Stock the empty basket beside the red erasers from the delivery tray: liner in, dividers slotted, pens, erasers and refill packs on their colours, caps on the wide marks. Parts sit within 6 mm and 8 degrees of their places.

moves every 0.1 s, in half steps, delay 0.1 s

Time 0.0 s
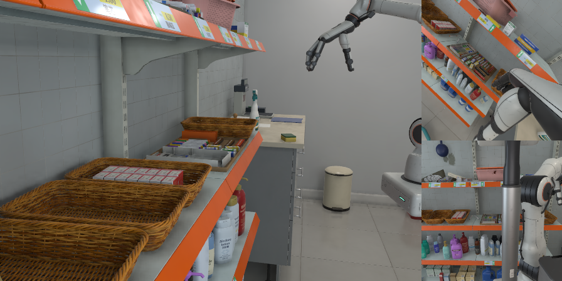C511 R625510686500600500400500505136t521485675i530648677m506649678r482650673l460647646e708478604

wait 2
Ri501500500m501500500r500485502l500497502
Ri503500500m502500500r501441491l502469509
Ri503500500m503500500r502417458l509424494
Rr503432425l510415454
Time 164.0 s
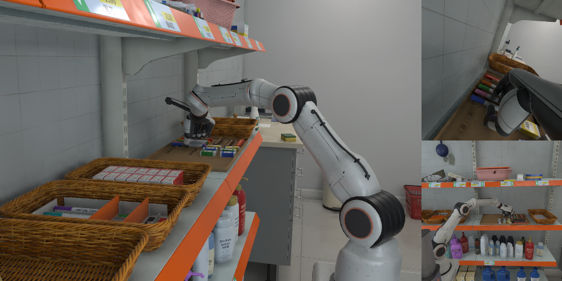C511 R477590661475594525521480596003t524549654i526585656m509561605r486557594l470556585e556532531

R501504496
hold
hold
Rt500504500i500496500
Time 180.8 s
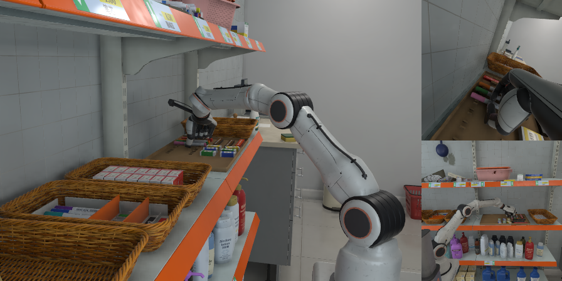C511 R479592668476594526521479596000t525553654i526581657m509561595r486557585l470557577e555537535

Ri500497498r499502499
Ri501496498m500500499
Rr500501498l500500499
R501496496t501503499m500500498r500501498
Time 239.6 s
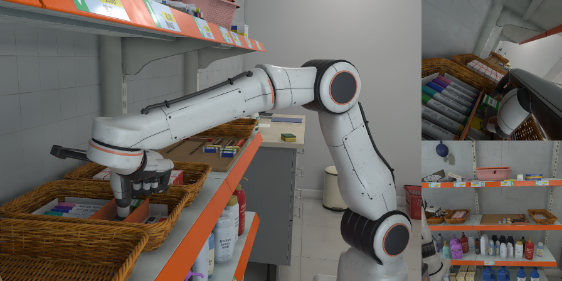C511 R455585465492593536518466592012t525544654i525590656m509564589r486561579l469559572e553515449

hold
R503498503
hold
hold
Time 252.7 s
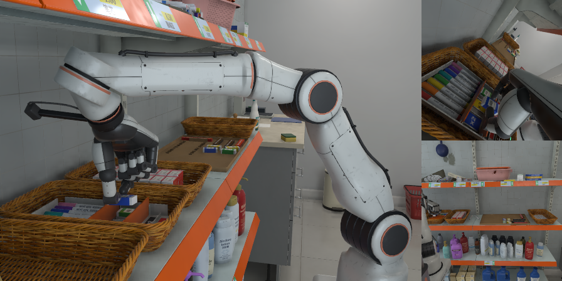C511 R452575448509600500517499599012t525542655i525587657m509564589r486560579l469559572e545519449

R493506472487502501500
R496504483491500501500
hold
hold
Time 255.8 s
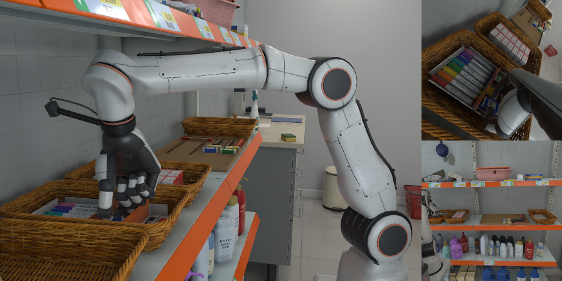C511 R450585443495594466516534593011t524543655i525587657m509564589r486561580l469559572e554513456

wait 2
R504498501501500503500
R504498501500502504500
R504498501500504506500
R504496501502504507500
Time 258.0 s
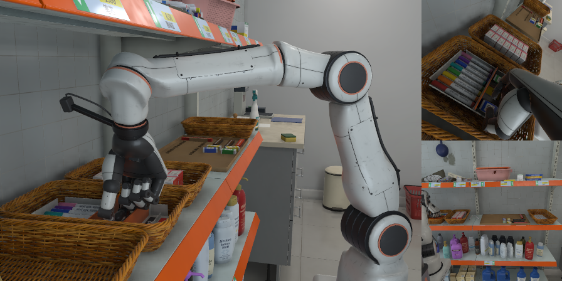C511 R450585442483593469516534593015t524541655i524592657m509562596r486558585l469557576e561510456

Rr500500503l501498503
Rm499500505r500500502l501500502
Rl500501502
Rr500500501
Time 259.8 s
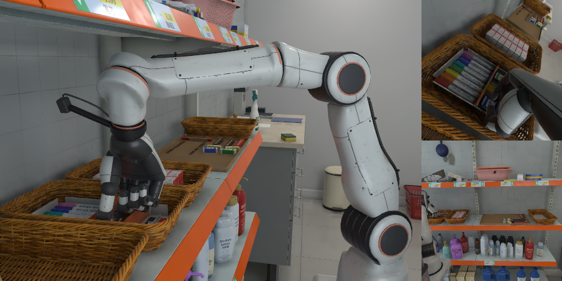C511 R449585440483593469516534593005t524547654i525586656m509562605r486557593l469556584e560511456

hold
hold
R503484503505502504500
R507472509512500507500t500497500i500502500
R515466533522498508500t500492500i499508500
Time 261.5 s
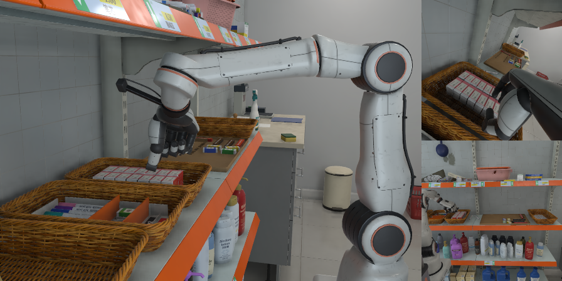C511 R464570501476597510510492599019t524539655i524595657m509562606r486557594l469556584e584505463

R531500610503500497500
R530500612503500497500
R530500607503500497500
R529502609503500497500
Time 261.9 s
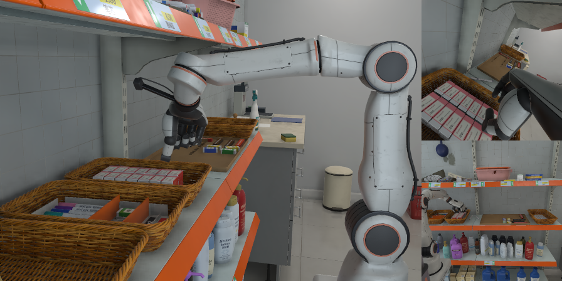C511 R470570525479597510508491599019t524539655i524595657m509562606r486557594l469556584e588505464

R530502607503500497500
R529504609501500496500
R529506609501500496500
R529508609503498497500
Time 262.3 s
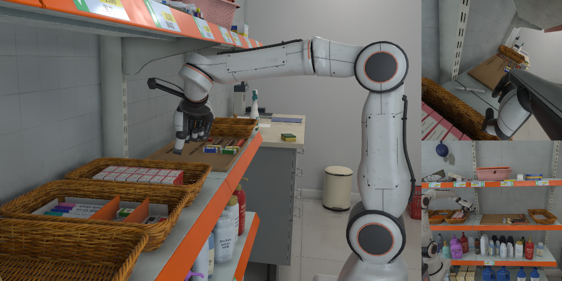C511 R476571548482598509507492599019t524539655i524595657m509562606r486557594l469556584e586505466

R530510607503498497500
R531510610
R531512610503500499500
R530512607503500499500
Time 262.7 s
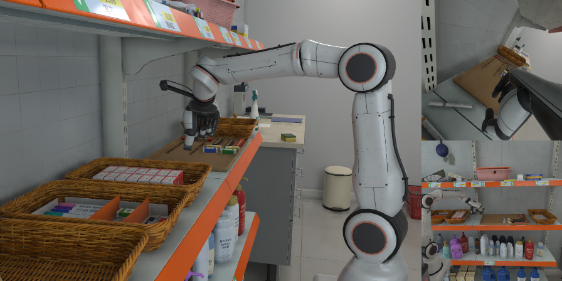C511 R482574571484598509505492600019t524539655i524595657m509562606r486557594l469556584e581506470

R531514606503500497500
R531514606
R530514607504498500500
R532514608
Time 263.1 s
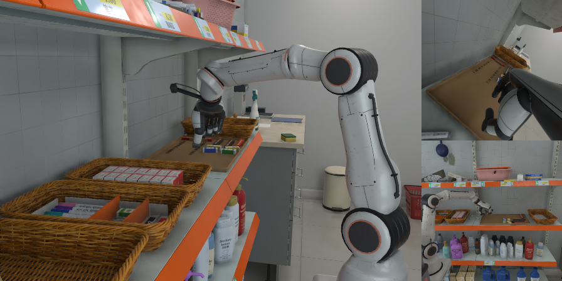C511 R488577594486599509504491600019t524539655i524595657m509562606r486557594l469556584e574508480

R533516606504498500500
R531516606506498500500
R529518605506498500500
R529518599506500500500
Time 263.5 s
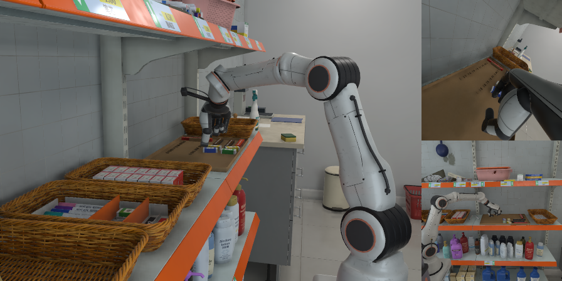C511 R494581617486599510501490599019t524539655i524595657m509562606r486557594l469556584e569513492

R529518592506500500500
R524514573
R516510553506500502500
R511504532
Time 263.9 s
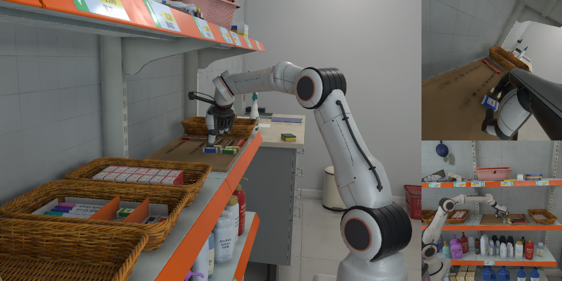C511 R499584635486598512501488599019t524539655i524595657m509562606r486557594l469556584e566519505

R506502517504500500500
R503500508
R501498503502500501500
R503496499
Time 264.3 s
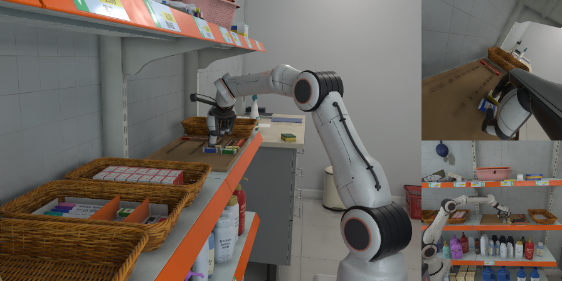C511 R500585639487598513500487599019t524539655i524595657m509562606r486557594l469556584e565521508

hold
hold
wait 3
R498496493
hold
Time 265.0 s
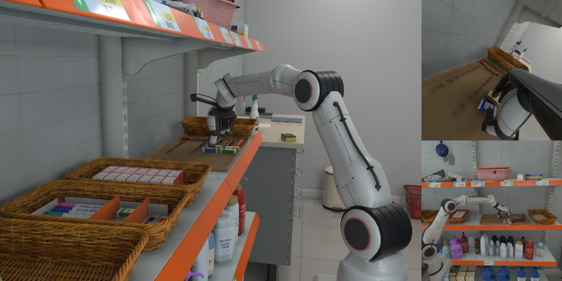C511 R500585639486598514500486599019t524539655i524595657m509562606r486557594l469556584e566521508

hold
hold
hold
R501502498
R501508498
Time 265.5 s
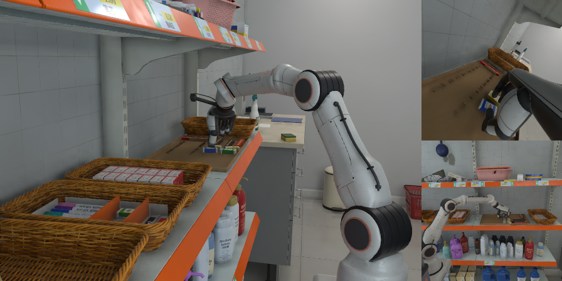C511 R500585639486598514500486599019t524539655i524595657m509562606r486557594l469556584e566521507

R501510496
R503510497
R503508497
R501508498
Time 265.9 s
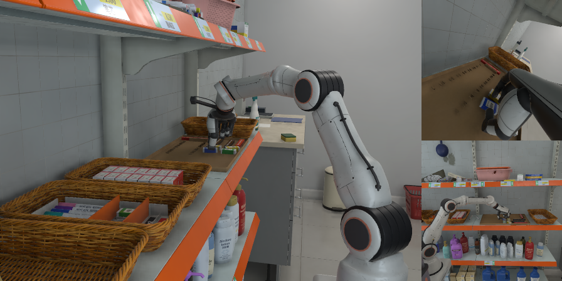C511 R500588639486598513500486599019t524539655i524595657m509562606r486557594l469556584e566521507

R501508498500502500500
R501510498
hold
hold
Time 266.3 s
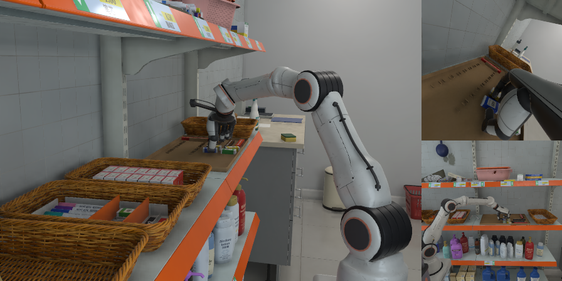C511 R500590639486598513501487599019t524539655i524595657m509562606r486557594l469556584e565521508

hold
Rt500508500i501495500
Ri501489500
Rt500508500i501488500
Ri500499499
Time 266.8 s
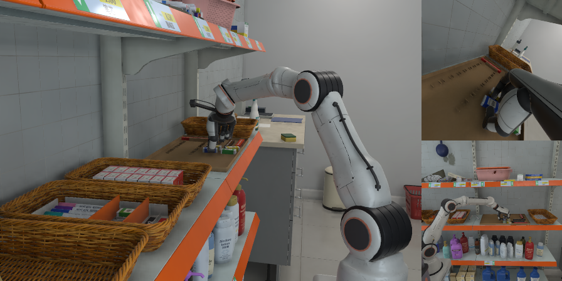C511 R500590639486598513501487599010t524544655i525589658m509562606r486557594l469556584e565521508

Rt500500498i500498497m500500499r500500499
Rt501501497i501497497m500500496r500500496l501500497
Rt501502498i501495499m500499495
Rt501504499m500500495r500500496l501501496
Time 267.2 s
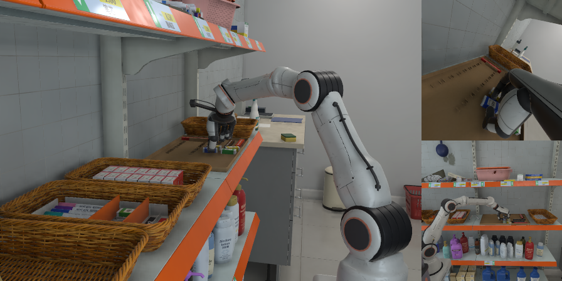C511 R500590639486598513501487599010t525543654i525588656m509562603r486557591l470556583e565521508

Rt500505499i500495499m500500495r500500496l501501496
Rt500507498i500494498m500500496r500500496
Ri501493497m500500496r500501496l500501497
R501490496t501508497m500500496r500501496l500501497
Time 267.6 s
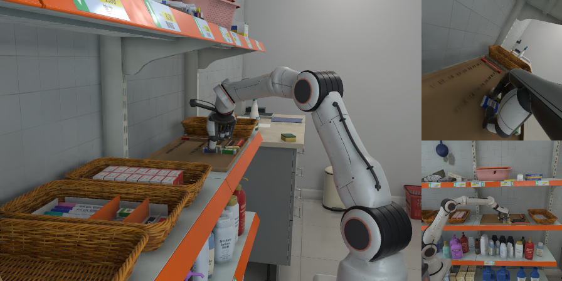C511 R500590639486598514501486599010t524544655i525588657m509561597r486557586l470557578e565521508

R500474494i501492497m500500496r500501496l500501497
R496460477m500501496r500501496l500501497
R486458446499500497500
R476464416497500497500t501509497m500502498r499502498l500501498
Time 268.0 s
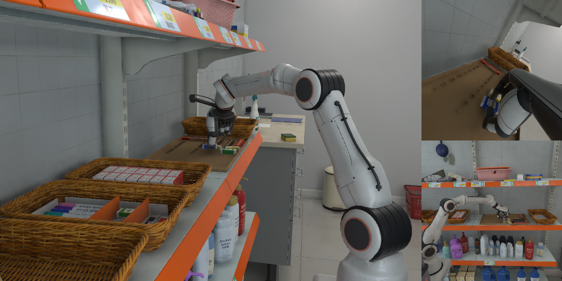C511 R499585636486598513501487599010t524544655i525588657m509562592r486558582l469558574e566520506

R470470399496500494500
R470474397496500494500
R469476394495500496500m500501499r500502499
R470478393495500496500
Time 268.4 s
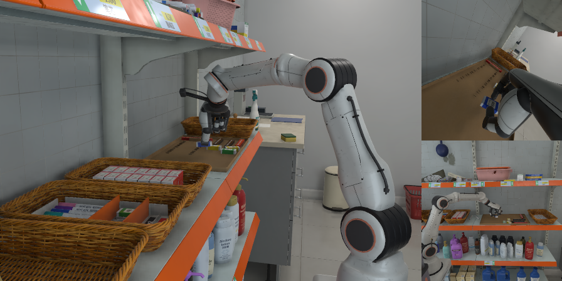C511 R493579615489599512501488599011t525544655i525588657m509564590r486560580l469559573e568514494

R472480393
R471480391499500497500
R472480393500500496500
R471482391
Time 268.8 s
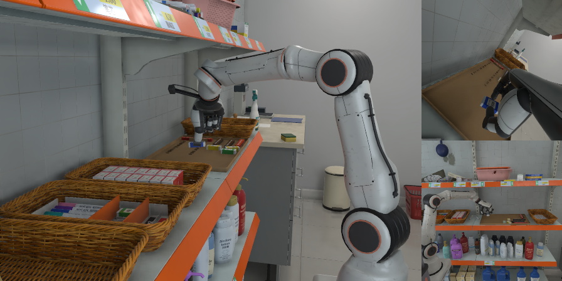C511 R487575592491599512501488599011t525544655i525588657m509564589r486561580l469559572e572509482

R472482393501500498500
R472484393502500501500
R473484391504500501500
R471486389504500501500
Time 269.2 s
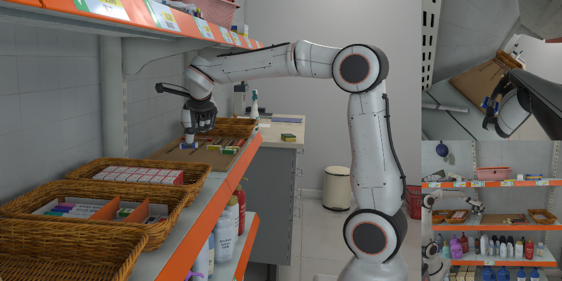C511 R481571569492598515502485599011t525544655i525588657m509564589r486561580l469559572e578506472

R472488393502500501500
R472490393502500501500
R473492391502502501500
R473494391501502503500
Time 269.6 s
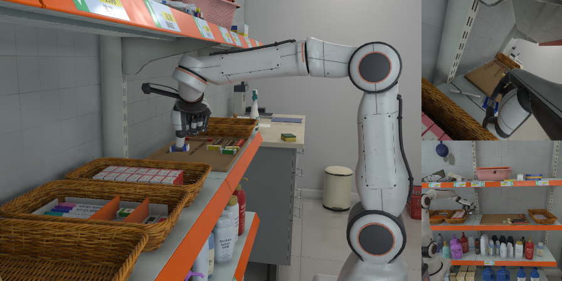C511 R475568546490598520503480598011t525544655i525588657m509564589r486561580l469559572e583506467

R471496391
R471496391497502501500
R471498391
R471498391497502501500
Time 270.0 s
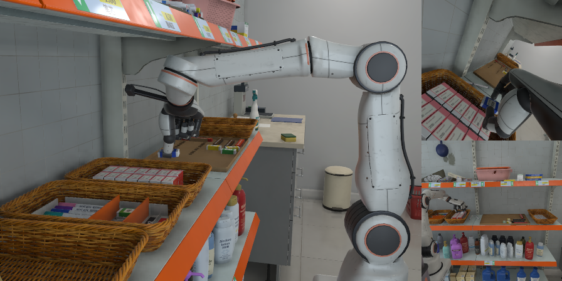C511 R469567523489597522505479598011t525544655i525588657m509564589r486561580l469559572e583505465

R472500393497502501500
R473502391495502502500
R472502393495502502500
R472502393492504503500
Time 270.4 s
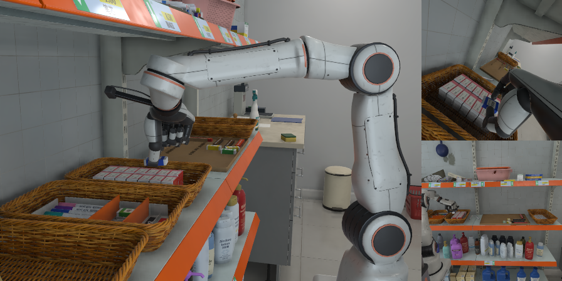C511 R463567499488597522507479598011t525544655i525588657m509564589r486561580l469559572e578506463

R474506394492504503500
R476508395490502505500
R476512395487502506500
R475514396483504504500
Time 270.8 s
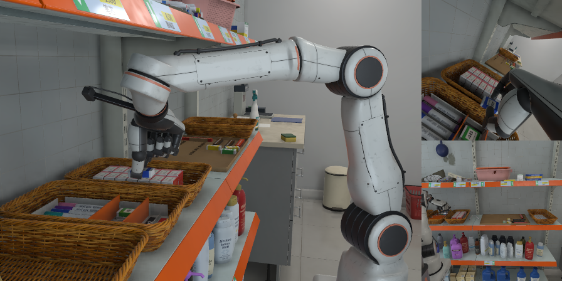C511 R458569476485597518511484598011t525544655i525588657m509564589r486561580l469559572e570508459

R475520396480504503500
R477522402476504502500
R480522407471504502500
R482520423471504502500
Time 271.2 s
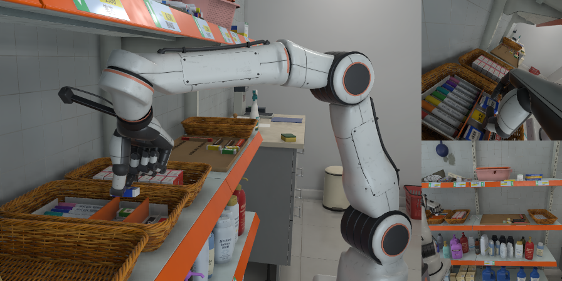C511 R452573454484599505515497599011t525544655i525588657m509564589r486561580l469559572e561511453

R487516444477502500500
R491510462483502500500
R494506476487500500500
R499502487491500501500
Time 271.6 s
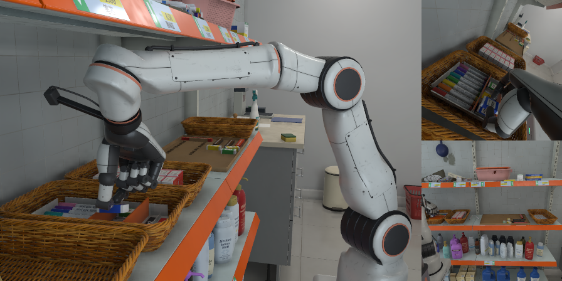C511 R450577442484598492518511598011t525544655i525588657m509564589r486561580l469559572e556513451

hold
hold
hold
hold
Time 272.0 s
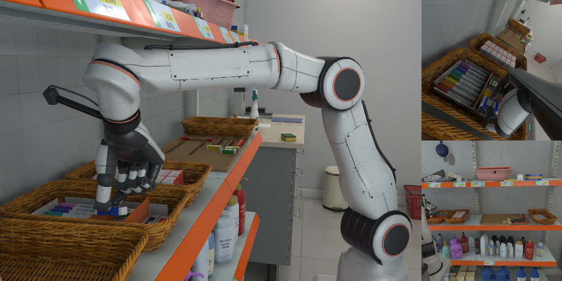C511 R449577440484598489518514597011t525544655i525588657m509564589r486561580l469559572e556513451

hold
hold
hold
R504498506
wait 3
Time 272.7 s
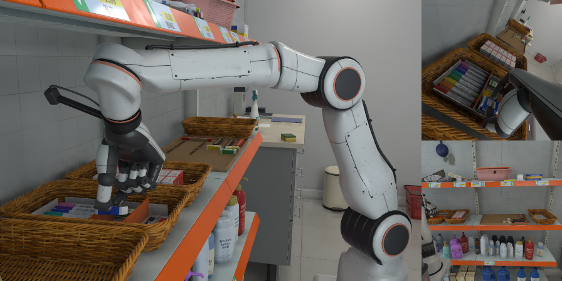C511 R449577441484598489518514597011t525544655i525588657m509564589r486561580l469559572e556513451

R503502503495500502500
R504504506490500505500
R503504508488500508500
R504504506488500508500
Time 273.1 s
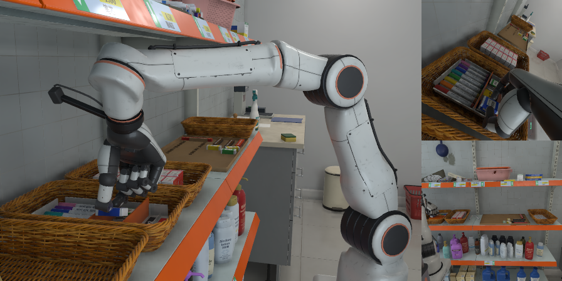C511 R449578441482597484518519597011t525544655i525588657m509564589r486561580l469559572e558512452

R504508506488502508500
R502514505491502507500
R503518503494500504500
R504518501
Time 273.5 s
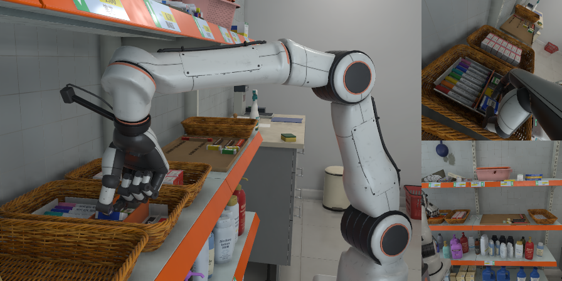C511 R449581441476594477518527595011t525544655i525588657m509564589r486561580l469559572e562510455

R504510501
Rt500506497i501494497
Rt500502499i500498499
R501498503t500499500i500501500
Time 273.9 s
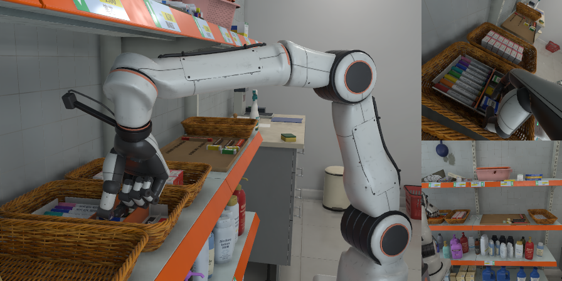C511 R449583441476594477517528594011t525544655i525588657m509564589r486561580l469559572e563510455

Rt500498500i500502500
Rt500497500i500502500
Rt500498500i500503500m500498505r500499502l500499502
Rm500499508r500497508l500499505
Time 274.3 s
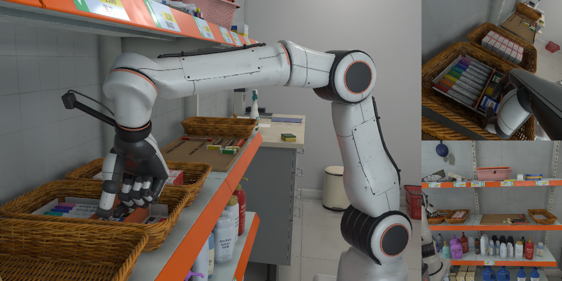C511 R449583441476594477517528595014t524542655i525590657m509564590r486561580l469559572e563510455

Rm500500508r500498505l501496506
Rm500500508r500496506l501498507
Rt500501500m500499507r500497505l500500504
Rm500499506l500501504
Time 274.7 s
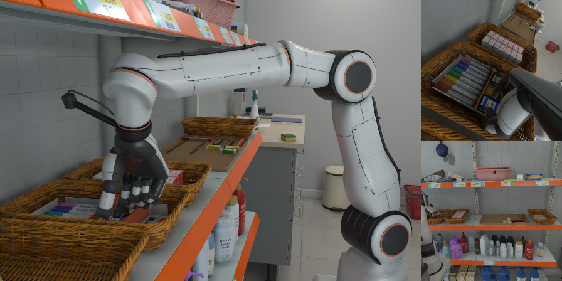C511 R449583441476594477517528595015t524541655i525592657m509563601r486557588l469556580e563510455

Rm500500503r500500503
Rm500500502r500501502l501499503
Ri500499499r500501502l501499501
Rr500501502l501499501
R503496503t499497500i499502500
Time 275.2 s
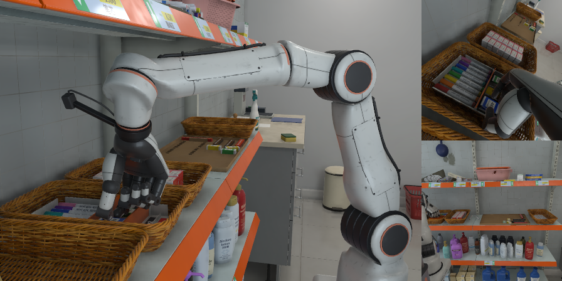C511 R449583441476594477517528595014t525542655i525592657m509562605r486557592l470556584e563510455

R505480508504500506500t499496500i499503500
R510464519509500510500
R518462548518500509500
R526472578526502505500i500501500
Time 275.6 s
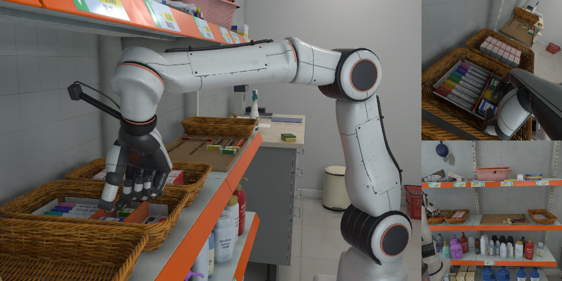C511 R450578444472594481516524596019t524538655i524594657m509562605r486557593l470555584e566509456

R529478594529504502500
R529478599528504500500
R528480600522502498500
R530482603518502496500
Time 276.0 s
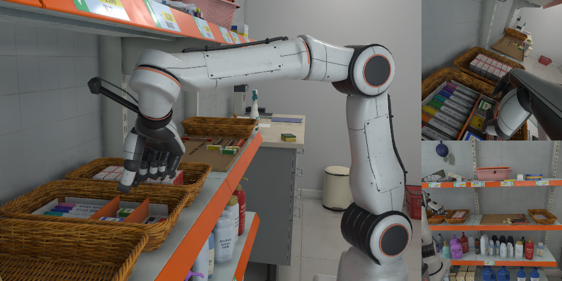C511 R456573465470595500517506598019t524538655i524595657m509562605r486557593l470555584e573507459

R529488605515504495500
R528492607512504496500
R527494604508504495500
R530496607507504494500
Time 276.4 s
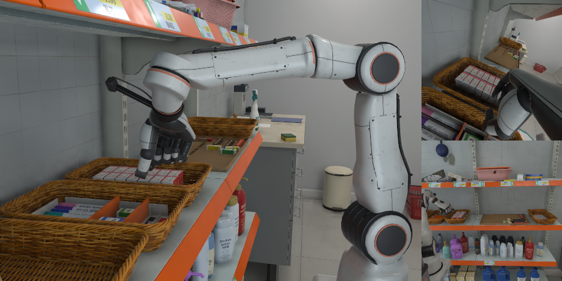C511 R461571488473596508518497598019t524538655i524595657m509562606r486557593l470555584e580506462

R528496607507504494500
R528498607506504496500
R528498607504504495500
R529498605504504495500
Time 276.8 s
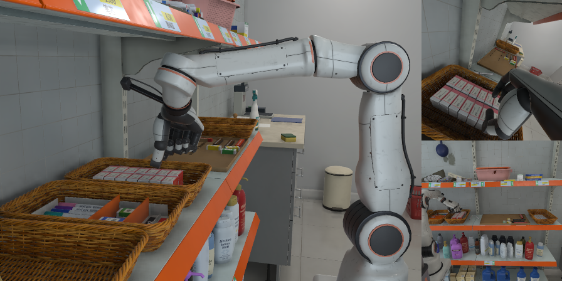C511 R467571511477597511519494598019t524538655i524595657m509562606r486557593l470555584e584505464

R527496604506504496500
R528498607506504496500
R528500607504502495500
R528502607504502495500
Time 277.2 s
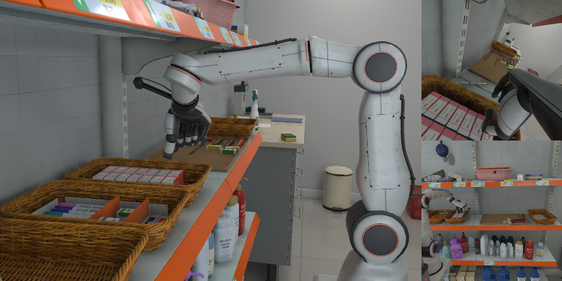C511 R473570534480597513521491597019t524538655i524595657m509562606r486557593l470555584e584505465

R528502607504504495500
R528506607
R526508606501502496500
R529510605501502496500
